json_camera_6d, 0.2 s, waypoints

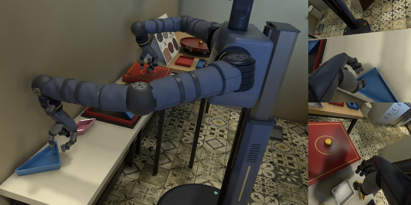R -43 -185 1549, -28 88 38, 90 11 41, 23, tips 15 28 124, 24 65 125, 6 66 125, -10 40 66, -22 39 60. L -324 148 989, -42 86 29, -83 -22 -52, 23, tips 15 -28 124, 23 -66 125, 6 -65 125, -10 -40 66, -21 -39 60. Base. Camera 679, 9 -88 -46
{"right": {"position": [-0.043, -0.185, 1.549], "rotation": [-0.317, -0.463, 0.828, 0.905, 0.114, 0.410], "gripper": 0.023, "thumb": [0.015, 0.028, 0.124], "index": [0.024, 0.065, 0.125], "middle": [0.006, 0.066, 0.125], "ring": [-0.010, 0.040, 0.066], "little": [-0.022, 0.039, 0.060]}, "left": {"position": [-0.324, 0.148, 0.989], "rotation": [0.381, 0.457, -0.804, -0.826, -0.223, -0.519], "gripper": 0.023, "thumb": [0.015, -0.028, 0.124], "index": [0.023, -0.066, 0.125], "middle": [0.006, -0.065, 0.125], "ring": [-0.010, -0.040, 0.066], "little": [-0.021, -0.039, 0.060]}, "base": [0.000, 0.000, 0.000]}

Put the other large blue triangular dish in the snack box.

{"right": {"position": [-0.043, -0.184, 1.550], "rotation": [-0.316, -0.463, 0.828, 0.906, 0.114, 0.409], "gripper": 0.023, "thumb": [0.015, 0.028, 0.124], "index": [0.024, 0.065, 0.126], "middle": [0.006, 0.066, 0.125], "ring": [-0.010, 0.040, 0.066], "little": [-0.021, 0.039, 0.059]}, "left": {"position": [-0.325, 0.152, 0.993], "rotation": [0.381, 0.457, -0.804, -0.825, -0.224, -0.519], "gripper": 0.022, "thumb": [0.015, -0.030, 0.124], "index": [0.023, -0.064, 0.125], "middle": [0.006, -0.063, 0.125], "ring": [-0.010, -0.040, 0.066], "little": [-0.021, -0.039, 0.060]}, "base": [0.000, 0.000, 0.000]}
